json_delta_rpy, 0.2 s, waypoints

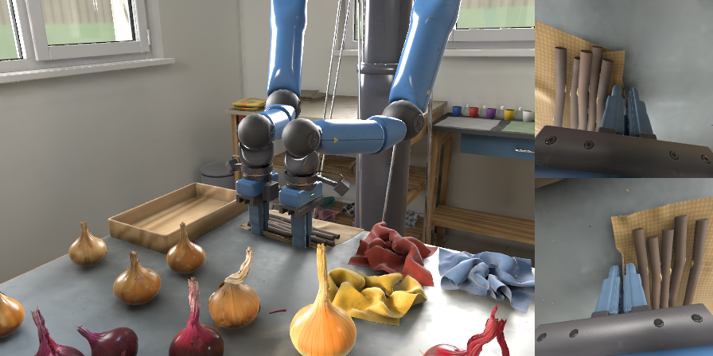R 510 -18 18, 0 0 -100, -100 0 0, 8. L 511 96 18, 0 0 -100, 100 0 0, 9. Base. Camera 1262 589 452, -75 -58 -31, -60 80 -3

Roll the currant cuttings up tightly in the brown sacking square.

{"right": {"position": {"x": -1.9, "y": 0.8, "z": -0.3}, "grip": 0.06}, "left": {"position": {"x": -1.8, "y": -0.1, "z": -0.3}, "grip": 0.06}}
